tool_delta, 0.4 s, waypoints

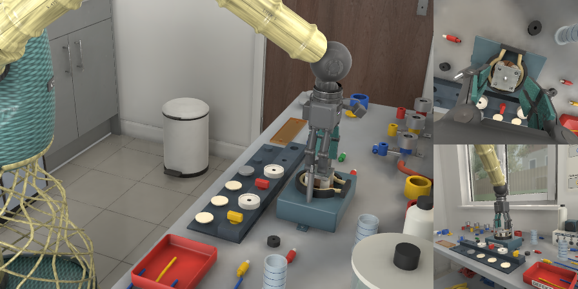R 247 618 1177, 0 100 -1, -44 0 -90, 68. Camera 747, 0 45 90, 100 -1 0

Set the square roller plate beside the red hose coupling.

R500499523501500499496
